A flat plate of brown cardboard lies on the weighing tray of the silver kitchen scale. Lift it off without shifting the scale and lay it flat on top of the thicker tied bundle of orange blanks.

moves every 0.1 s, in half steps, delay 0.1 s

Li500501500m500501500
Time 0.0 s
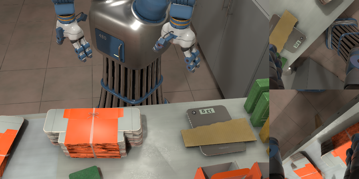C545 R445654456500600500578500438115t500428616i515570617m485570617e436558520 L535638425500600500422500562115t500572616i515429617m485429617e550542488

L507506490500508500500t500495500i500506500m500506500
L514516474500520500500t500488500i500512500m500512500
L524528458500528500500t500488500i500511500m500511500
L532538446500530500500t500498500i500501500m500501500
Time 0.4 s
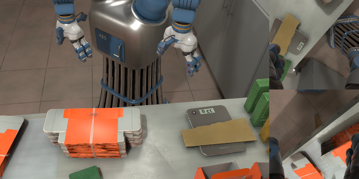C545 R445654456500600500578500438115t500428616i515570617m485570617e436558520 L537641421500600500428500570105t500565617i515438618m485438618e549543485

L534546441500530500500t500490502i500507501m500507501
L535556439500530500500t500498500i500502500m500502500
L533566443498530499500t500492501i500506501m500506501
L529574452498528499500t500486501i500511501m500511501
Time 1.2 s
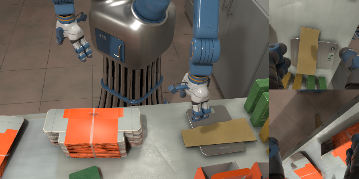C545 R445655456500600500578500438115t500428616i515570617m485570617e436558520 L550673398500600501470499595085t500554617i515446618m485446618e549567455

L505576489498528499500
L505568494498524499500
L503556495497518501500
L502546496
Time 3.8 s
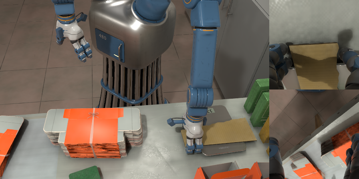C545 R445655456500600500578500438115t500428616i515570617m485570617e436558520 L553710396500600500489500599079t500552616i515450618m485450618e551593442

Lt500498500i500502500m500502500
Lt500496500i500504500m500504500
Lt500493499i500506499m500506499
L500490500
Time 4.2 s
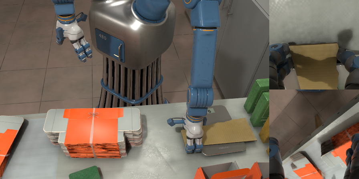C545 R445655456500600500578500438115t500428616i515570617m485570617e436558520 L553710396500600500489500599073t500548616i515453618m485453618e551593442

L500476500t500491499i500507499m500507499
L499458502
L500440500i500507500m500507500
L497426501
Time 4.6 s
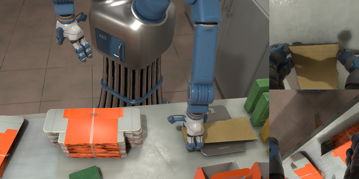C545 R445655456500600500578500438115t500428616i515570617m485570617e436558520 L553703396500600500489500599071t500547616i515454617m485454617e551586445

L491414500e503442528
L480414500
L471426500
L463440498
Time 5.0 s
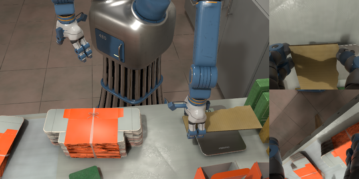C545 R445654456500600500578500438115t500428616i515570617m485570617e436558520 L550685396500600500489500599071t500547616i515454617m485454618e550574451

L463454498
L474470499
L489486499
hold
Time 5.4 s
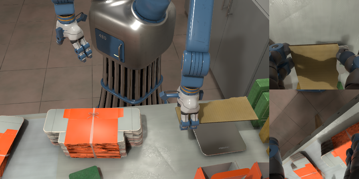C545 R445655456500600500578500438115t500428616i515570617m485570617e436558520 L543676396500600500489500599071t500547616i515454617m485454618e547570453

hold
hold
L474500499
L445500499499502502500
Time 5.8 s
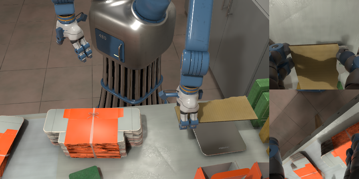C545 R445654456500600500578500438115t500428616i515570617m485570617e436558520 L541676396500600500489500599071t500547616i515454617m485454618e546570453

L424500498
L411500496501502503500
L404500497
L402498496499502502500
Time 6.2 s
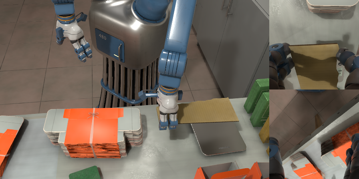C545 R445655456500600500578500438115t500428616i515570617m485570617e436558520 L522676395498600501490499600071t500547616i515454617m485454618e538570451

L401498496
L401500496499502502500
L402500496499504502500
L402500496
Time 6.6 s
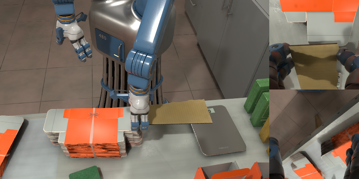C545 R445655456500600500578500438115t500428616i515570617m485570617e436558520 L500676394497600500492500600071t500547616i515454617m485454618e526573449

L402498496499502502500
L400498497501502503500
L401500496501502503500
L402500496499502502500
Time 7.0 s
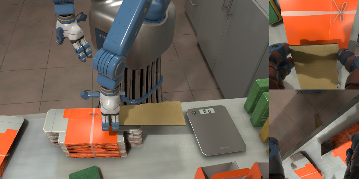C545 R445655456500600500578500438115t500428616i515570617m485570617e436558520 L477676393496600501494499600071t500547616i515454617m485454618e513578447

L402498496499504502500
L402500496
L404504497499502502500
L411508496498502504500
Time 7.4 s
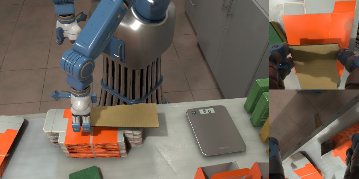C545 R445655456500600500578500438115t500428616i515570617m485570617e436558520 L455677393495600501496499600071t500547616i515454617m485454618e500587447

L424516498
L439524498
L459532498
L480538500
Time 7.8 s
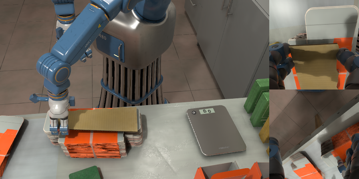C545 R445655456500600500578500438115t500428616i515570617m485570617e436558520 L442682392494600500496499600071t500547616i515454617m485454618e490600448

L494532499
L500522500
L500512500
hold
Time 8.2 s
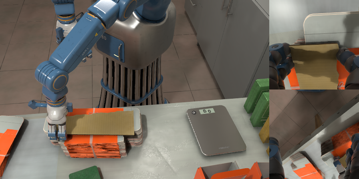C545 R445654456500600500578500438115t500428616i515570617m485570617e436558520 L441687392494600500496500600070t500547616i515454617m485454617e489604448

L502502501
hold
Lt500493500i500505500m500505500
Lt500498500i500502500m500502500
Lt500501500i500499500m500499500
Lt500501500
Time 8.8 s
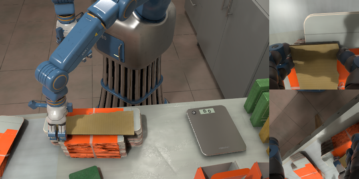C545 R445655456500600500578500438115t500428616i515570617m485570617e436558520 L441687392494600499496500600073t500549616i515453617m485454617e489604448

Lt500502500i500498500m500498500
Lt500502500i500497500m500497500
Lt500505500i500494500m500493500
Lt500509500i500491500m500488500
Lt500507500i500493500m500487500
Lt500504500m500488500
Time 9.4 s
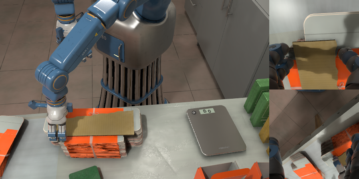C545 R445655456500600500578500438115t500428616i515570617m485570617e436558520 L441687392494600499496500600085t500555616i515447618m485448617e489604448

Lm500491499
hold
L500496500m500498500
L500474500m500504500
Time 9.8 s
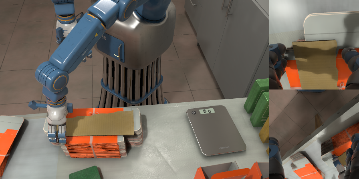C545 R445655456500600500578500438115t500428616i515570617m485570617e436558520 L441688392494600500496500600093t500558616i515445618m485439617e489604448

L501448503m500505501
L503426504
L504414506m500503500
L507416510
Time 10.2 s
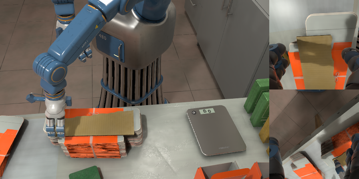C545 R445655456500600500578500438115t500428616i515570617m485570617e436558520 L441675392494600500497500600092t500558616i515444618m485442618e491594449

L508426511
L507438512
L507452510e515470505
L504472506
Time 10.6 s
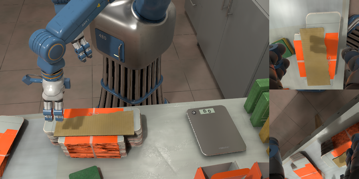C545 R445655456500600500578500438115t500428616i515570617m485570617e436558520 L442661394494600500497500600091t500558616i515444618m485444617e494585452

hold
hold
hold
hold
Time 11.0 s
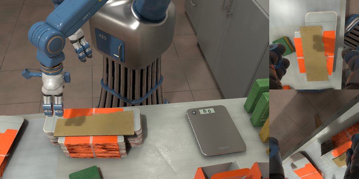C545 R445655456500600500578500438115t500428616i515570617m485570617e436558520 L443657395494600500497500600091t500558616i515444618m485444617e495583452

hold
hold
hold
hold
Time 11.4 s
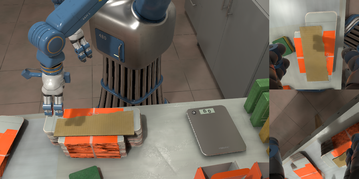C545 R445655456500600500578500438115t500428616i515570617m485570617e436558520 L443657395494600500497500600091t500558616i515444618m485444617e495583452

hold
hold
hold
hold
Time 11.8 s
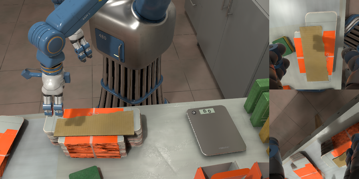C545 R445655456500600500578500438115t500428616i515570617m485570617e436558520 L443657395494600500497500600091t500558616i515444618m485444617e495583452

done
